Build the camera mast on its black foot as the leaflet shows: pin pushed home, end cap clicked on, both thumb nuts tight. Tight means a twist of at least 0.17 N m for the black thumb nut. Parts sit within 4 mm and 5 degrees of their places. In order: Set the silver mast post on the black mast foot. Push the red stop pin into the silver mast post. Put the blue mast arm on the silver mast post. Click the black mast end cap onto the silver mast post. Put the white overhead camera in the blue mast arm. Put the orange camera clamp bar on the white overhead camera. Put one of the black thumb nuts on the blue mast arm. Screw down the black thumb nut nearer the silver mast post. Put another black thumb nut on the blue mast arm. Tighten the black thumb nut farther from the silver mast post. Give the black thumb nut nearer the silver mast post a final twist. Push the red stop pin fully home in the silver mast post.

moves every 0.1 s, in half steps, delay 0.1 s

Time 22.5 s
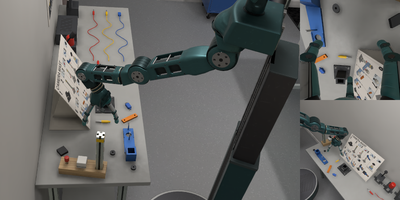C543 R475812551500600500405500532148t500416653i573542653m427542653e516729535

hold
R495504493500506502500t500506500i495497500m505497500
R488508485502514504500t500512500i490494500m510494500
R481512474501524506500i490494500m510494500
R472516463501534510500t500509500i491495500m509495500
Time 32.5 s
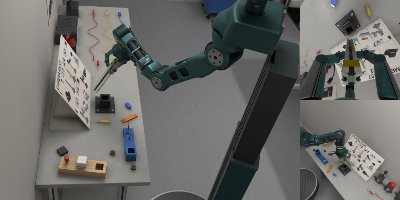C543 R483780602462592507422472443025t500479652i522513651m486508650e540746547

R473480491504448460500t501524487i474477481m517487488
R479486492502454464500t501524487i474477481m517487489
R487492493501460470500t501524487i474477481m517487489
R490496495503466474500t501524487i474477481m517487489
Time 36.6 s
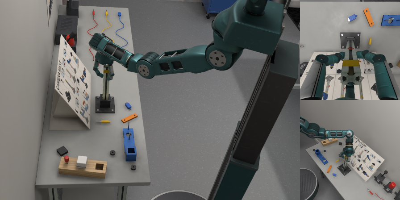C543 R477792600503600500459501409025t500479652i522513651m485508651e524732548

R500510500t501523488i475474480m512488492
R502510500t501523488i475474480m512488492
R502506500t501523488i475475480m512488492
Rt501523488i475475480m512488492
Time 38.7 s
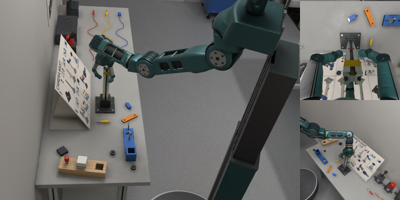C543 R478794600503600500459501409047t500469652i530518652m475514651e524731548

Ri498499501m498501501
Ri497498500
Rt500498500i498499500m498501500
R500488498t500497500i501500500m497502500
R500472498
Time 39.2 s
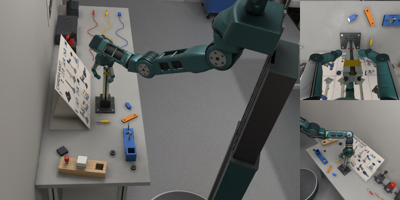C543 R478794600503600500459501409050t500467652i529517652m472516652e524731548

R500450500
R500434500
R498422496500492500500
R497418490500482500500
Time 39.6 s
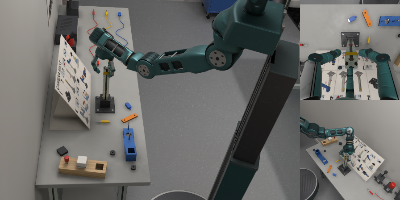C543 R478785600503600500459501409053t500465652i530517652m470518652e524732548

R488436466500464498500
R475464435500444498500
R464494404500434498500
R460516387500436500500
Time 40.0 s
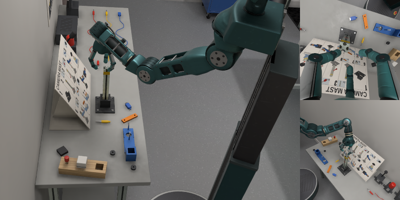C543 R474772590503600501489502401054t500465652i530518652m470518652e524735543

R461530381498442500500
R462536383498446500500
R462540385498448500500
R462542385496450500500
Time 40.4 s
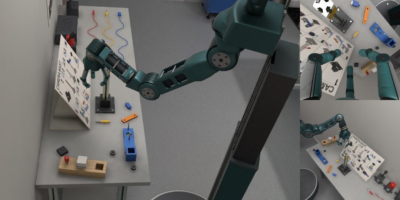C543 R466778566503600502531501405054t500465652i530518652m470518652e527744530

R464542385496452502500
R464544385498452502500
R466546386498452502500
R466546386498452502500
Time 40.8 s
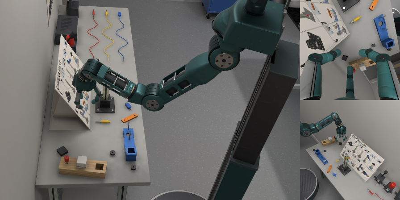C543 R458787542502600502562500422054t500465652i530518652m470518652e530749519

R468548386498450502500
R468550386498450502500
R470552392496450502500
R471550398496450502500
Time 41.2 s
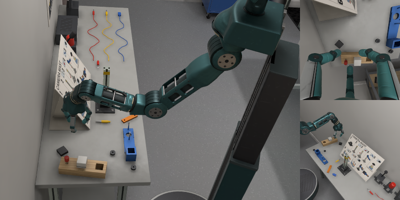C543 R452797517501600501586500449054t500465652i530518652m470518652e531750510

R474548411498452502500
R478546425498454504500
R484542444498460504500
R490536463498468502500
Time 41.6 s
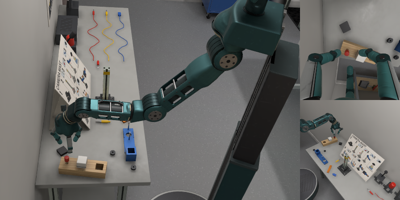C543 R447807499501600500598499481054t500465652i530518652m470518652e529748504

R492530481500478502500
R497524494
R500516500
R502508500
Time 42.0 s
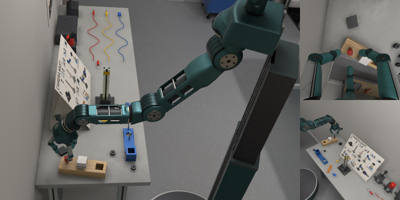C543 R445813495500600501600500495054t500465652i530518652m470518652e528747503

hold
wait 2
Ri499500500
R498508500t500505500i496497500m504498500
R498518500
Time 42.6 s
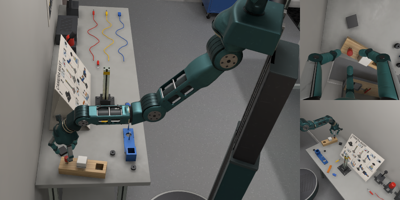C543 R446814495500600500600500494054t500465652i530518652m470518652e528747503

R500528500t500505500i496498500m504498500
R500536500498500500500t500505500i496497500m504498500
R500536500t500505500i496498500m504498500
R500530500t500505500i496498500m504498500
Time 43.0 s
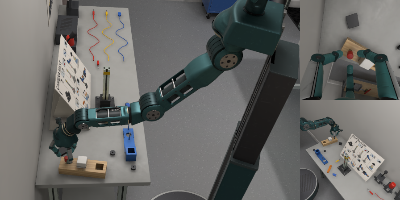C543 R445820495500600500600500494043t500471652i526515652m474515652e527746503

R500520500t500505500i496497500m504498500
R500512500t500505500i496498500m504498500
R500506500t500505500i496497500m504498500
R500502500t500505500i496497500m504498500
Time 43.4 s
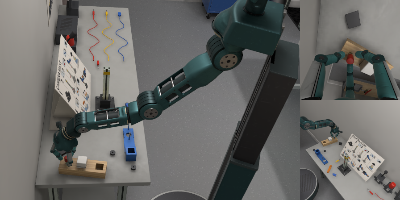C543 R445824495500600499600500494032t500477652i521512653m478513652e525744503

Rt500505500i496497500m504498500
Rt500505500i496497500m504498500
Rt500505500i495497500m504498500
Rt500505500i495497500m504497500
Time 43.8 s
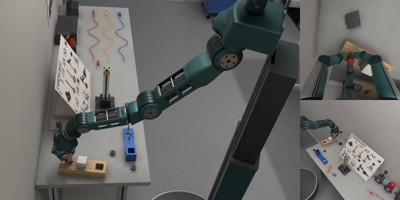C543 R445825495500600499600500494021t500483652i516509653m482510652e525744503

Rt500503500i498499500m502499500
Rt500508496i489493494m511493494
Rt500517490i478487485m522487485
Rt500523485i470483477m530483478
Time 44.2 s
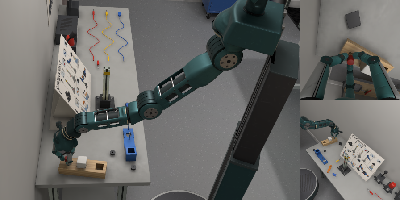C543 R445824495500600499600500494016t500486653i514508653m484509653e525744503

hold
hold
Rt500521487i472484479
hold
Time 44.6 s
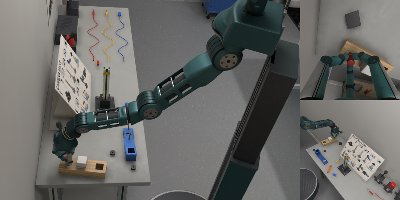C543 R445825495500600499600500494013t500488651i513508652m485509652e525744503

hold
R500484500
R500464500
R500446500
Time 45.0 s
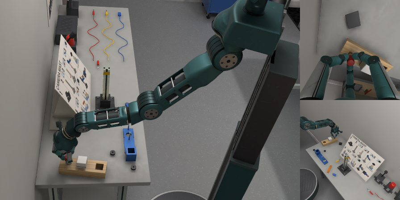C543 R445822495500600499600500494013t500488651i513508652m485509652e525745503

R504438502500502502500
R510448515493520509500
R521468532484538518500
R532480556477550524500
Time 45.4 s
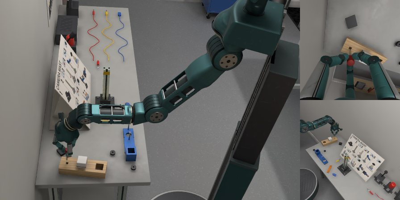C543 R446811497495600496599505485013t500488651i513508652m485509652e531749504

R545484571475554527500
R555488586473554529500
R560490597473552527500
R563492601471552527500
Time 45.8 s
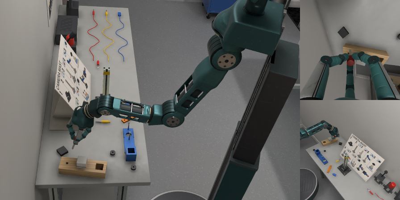C543 R455808512471594484584517448013t500488651i513508652m485509652e550761510

R563494603469550527500
R565498604467546525500
R563496603467544525500
R565496602465542524500
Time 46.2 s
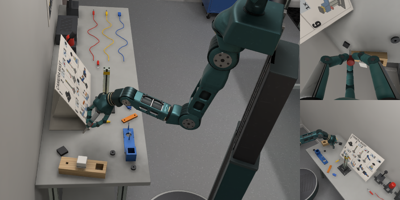C543 R468806534448582477557514419013t500488651i513508652m485509652e569766514

R565498602463540524500
R565498602459540524500
R565500602457540523500
R565500602455538523500
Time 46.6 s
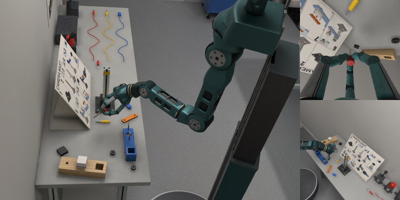C543 R481805555427563475529496404013t500488651i513507652m485509652e580767512

R563500601453534523500
R561500601451532525500i471485479m529484479
R560502599449530525500i471485479m529484479
R554502594445528524500i471485479m529484479
